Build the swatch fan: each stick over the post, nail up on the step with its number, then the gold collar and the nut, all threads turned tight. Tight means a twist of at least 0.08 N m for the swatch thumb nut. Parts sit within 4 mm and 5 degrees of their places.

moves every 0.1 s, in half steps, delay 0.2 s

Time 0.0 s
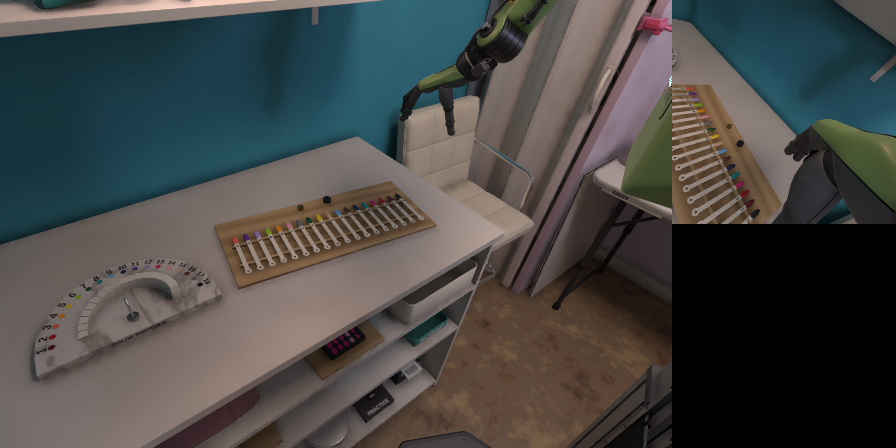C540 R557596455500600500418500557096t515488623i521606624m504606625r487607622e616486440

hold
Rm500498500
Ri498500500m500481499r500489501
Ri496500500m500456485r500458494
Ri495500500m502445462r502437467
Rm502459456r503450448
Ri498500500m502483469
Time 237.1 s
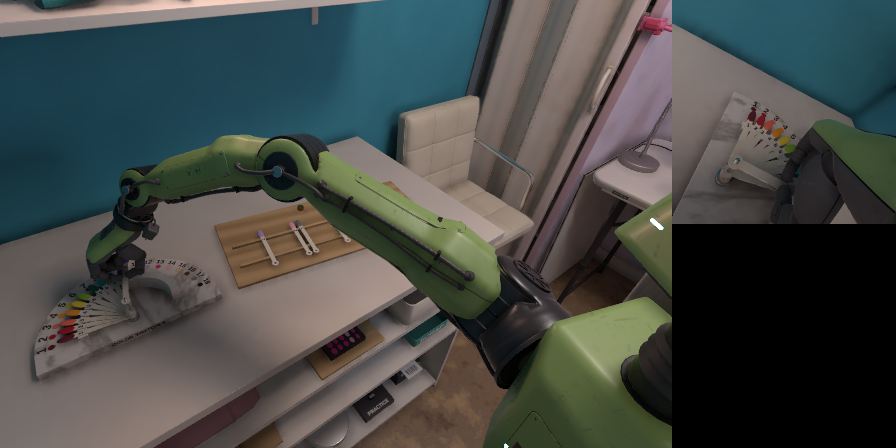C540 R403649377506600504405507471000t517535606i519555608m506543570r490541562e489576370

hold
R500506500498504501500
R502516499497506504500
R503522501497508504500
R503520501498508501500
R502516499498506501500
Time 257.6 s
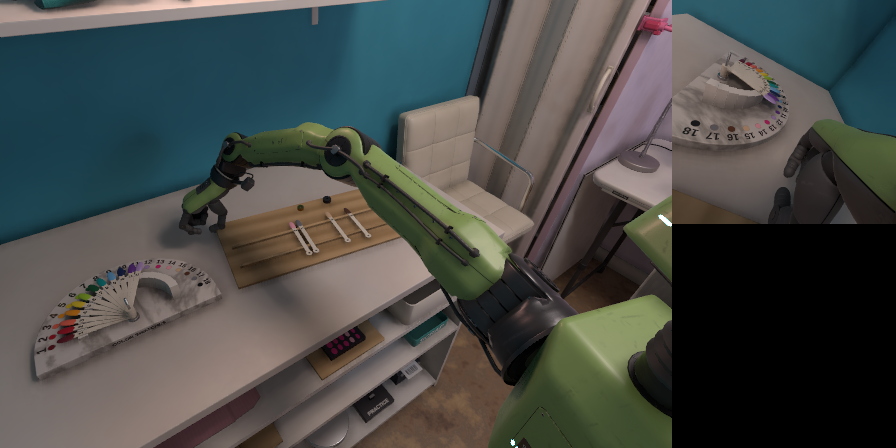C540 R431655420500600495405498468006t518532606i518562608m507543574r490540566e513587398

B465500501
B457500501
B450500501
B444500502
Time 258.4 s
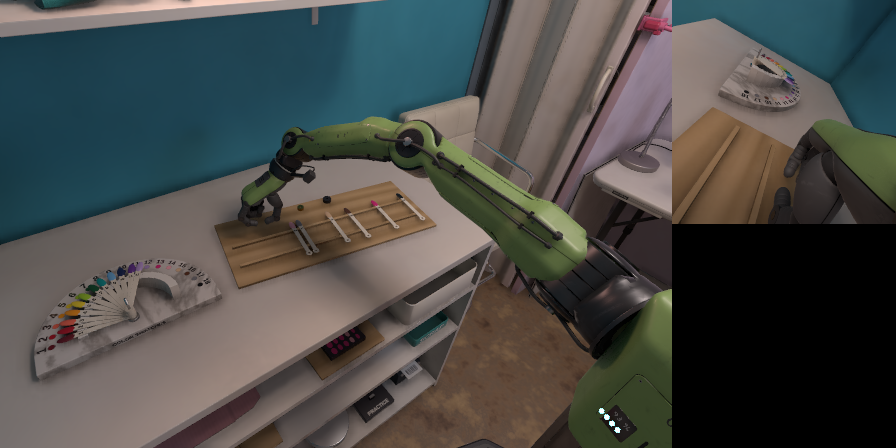C540 R469655432500600495406498467006t518532606i518562608m507543574r490540566e550587410

B429500503
B429500502
B431500502
B434500502
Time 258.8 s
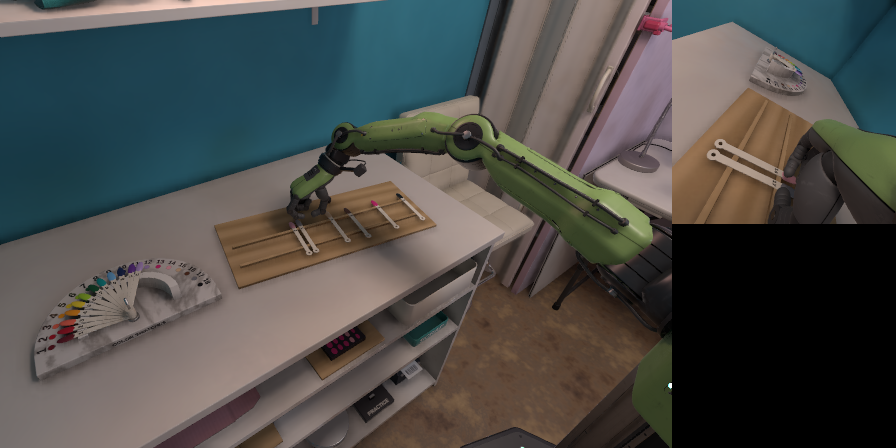C540 R497655440499600495406498466006t518532606i518562608m507543574r490540566e578587418

B439500502
B444500502
B450500502
B456500502
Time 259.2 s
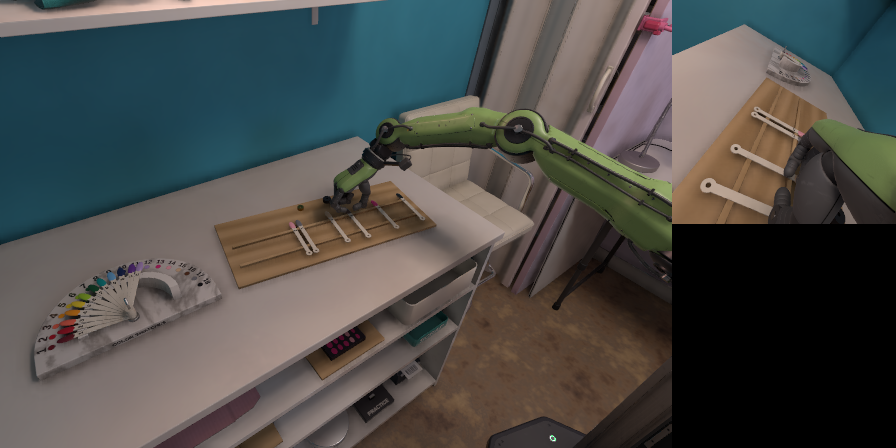C540 R521655448499600495406498466006t518532606i518562608m507543574r490540566e603587427

B464500501
B473500501
B483500500
B492500500
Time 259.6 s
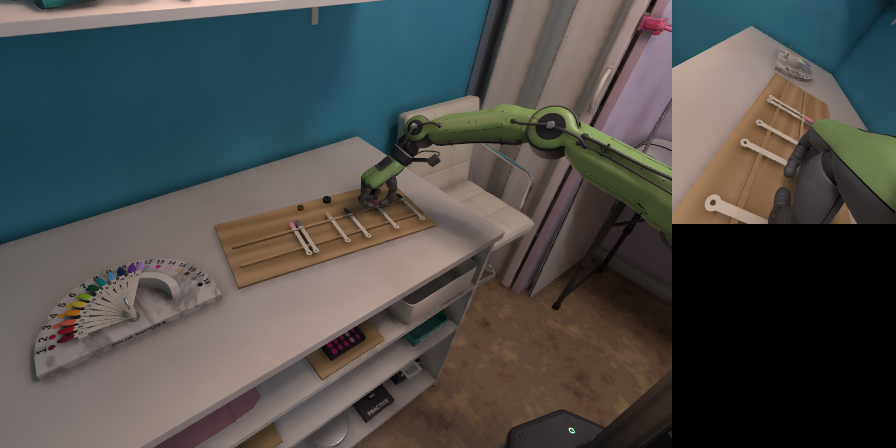C540 R535655452499600495406498466006t518532606i518562608m507543574r490540566e615587431

hold
hold
hold
hold
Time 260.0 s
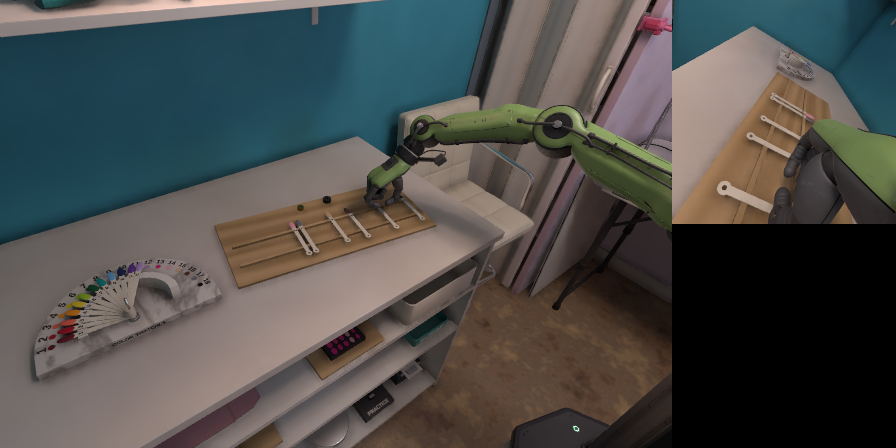C540 R537655453500600495406498465006t518532606i518562608m507543574r490540566e619587432

R511502510496502497500
R519508517494504496500
R515522513500502500500
R506532504506496504500
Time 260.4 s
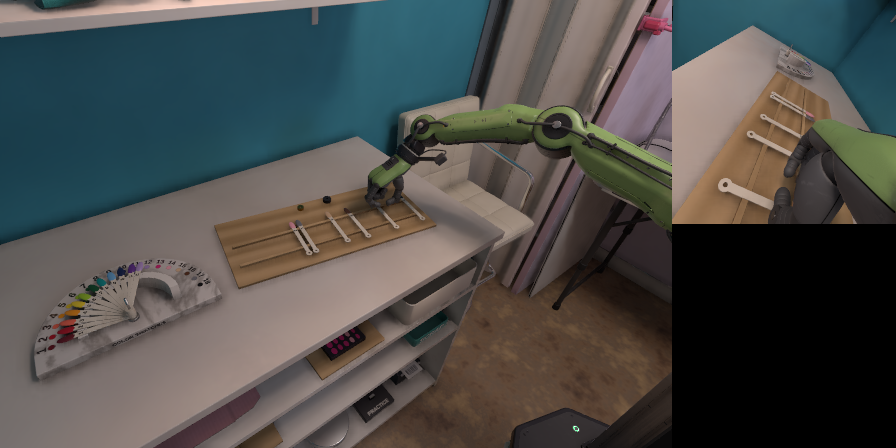C540 R540656455501600493406499467006t518532606i518562608m507543574r490540566e620588433

R502532499509496505500
R499526498
R499518498503502501500
R500512500503502501500
